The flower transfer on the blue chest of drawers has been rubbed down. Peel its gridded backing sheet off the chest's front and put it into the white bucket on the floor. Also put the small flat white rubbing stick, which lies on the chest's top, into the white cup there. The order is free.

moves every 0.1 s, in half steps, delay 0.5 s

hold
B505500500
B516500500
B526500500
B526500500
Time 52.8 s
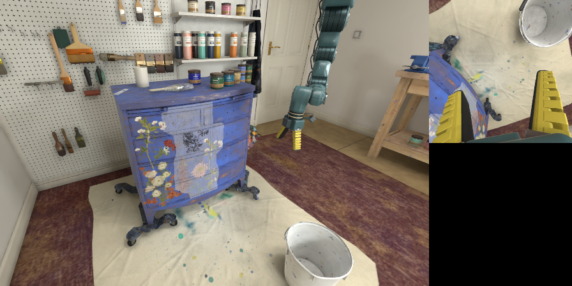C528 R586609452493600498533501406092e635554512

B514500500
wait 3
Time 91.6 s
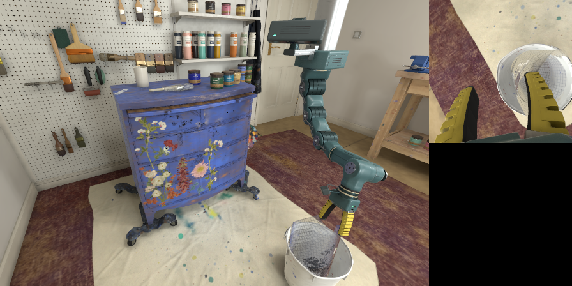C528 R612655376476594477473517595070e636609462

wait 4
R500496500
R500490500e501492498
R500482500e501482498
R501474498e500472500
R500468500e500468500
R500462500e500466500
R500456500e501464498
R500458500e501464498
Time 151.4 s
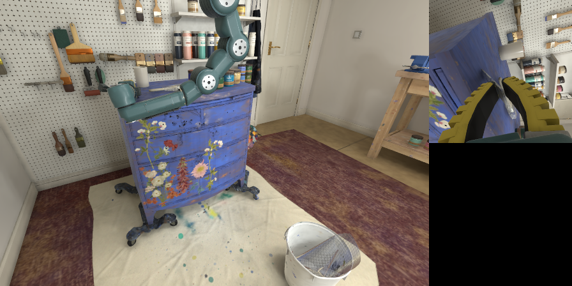C528 R409547470476519595492402518010e492534440

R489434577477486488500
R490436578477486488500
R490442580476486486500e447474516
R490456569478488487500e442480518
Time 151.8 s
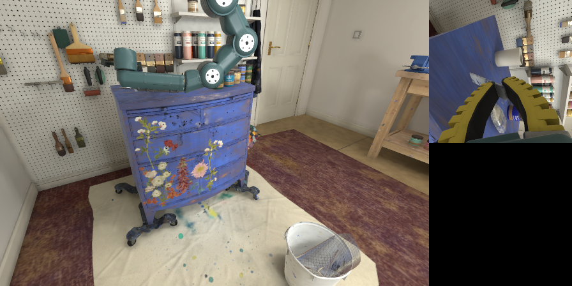C528 R408532486469537588481407533010e496528443

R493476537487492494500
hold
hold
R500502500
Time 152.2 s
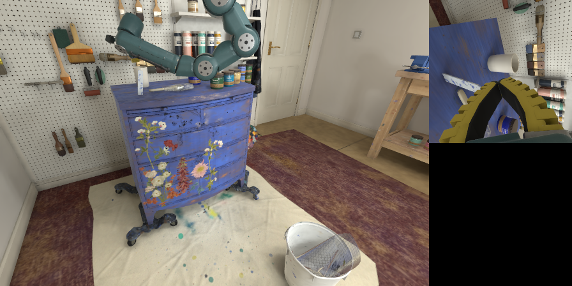C528 R406520500465553578470415544000e492523444

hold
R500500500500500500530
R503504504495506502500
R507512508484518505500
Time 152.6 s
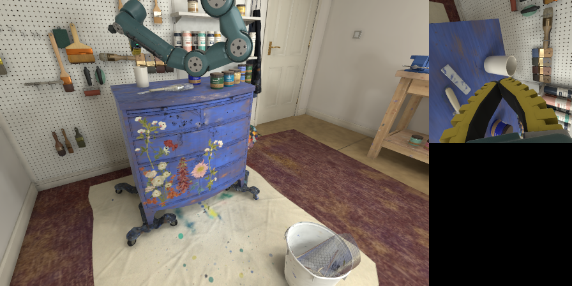C528 R405515507464560571465420549000e484521447

R510516512479526507500
R510516512478526509500
R510518512478526509500
R512518512476526508500
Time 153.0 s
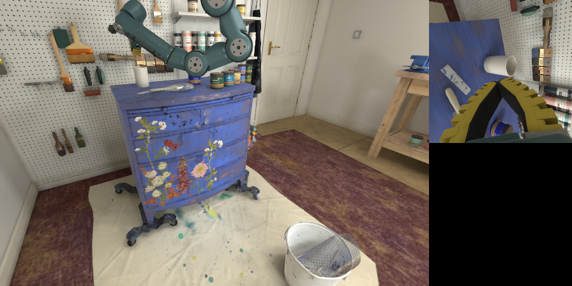C528 R405515507464560571465420549002e484521447

R510518512476526508500
R511518510479526507500
R511518510479528507500
R510516512476528508500
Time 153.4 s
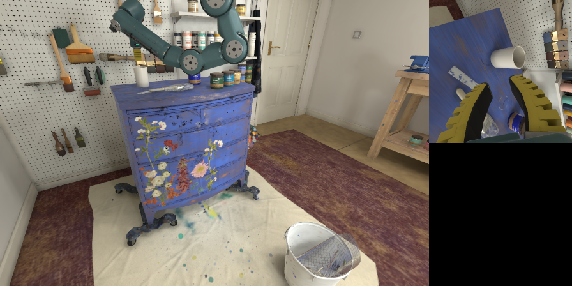C528 R407519510473569567480428566031e481519448

R510516512476526508500
R510518512478526509500
R510518512478526509500
R510516512479526507500
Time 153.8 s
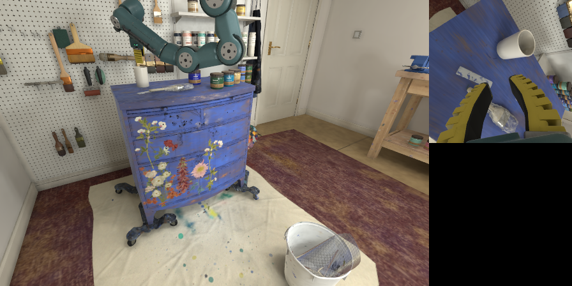C528 R410523513482579558502441581031e476517452

R510516512479526507500
R510518512476526508500
R510518512476526508500
R508516511478526509500
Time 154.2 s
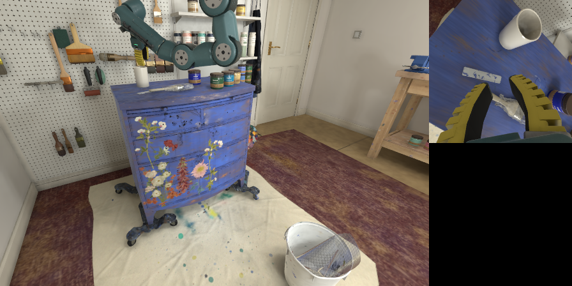C528 R411527515486587548520455587031e473516454

R509516509478526509500
R511516510478526509500
R510516512478526509500
R510516512478526509500
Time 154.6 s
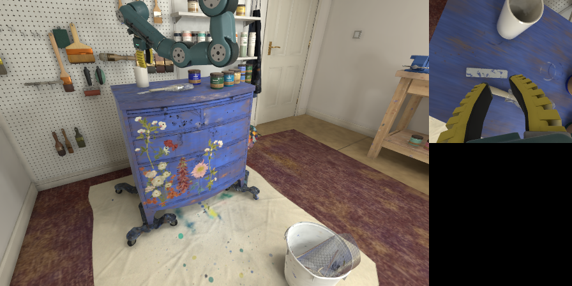C528 R413530518489593534540472588031e471514458

R507512508484518505500
R503506504492508503500
hold
hold
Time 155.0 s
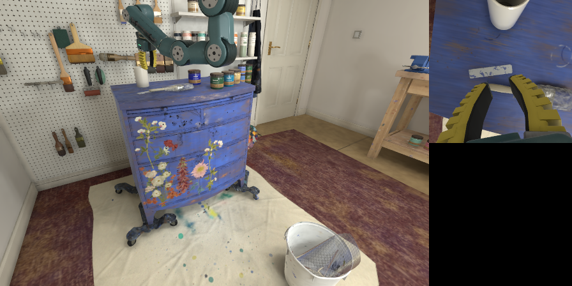C528 R416534520488597520558490581031e471513462

R500506500
R495536502502500501500
R492568503504502502500
R491582505503502504500
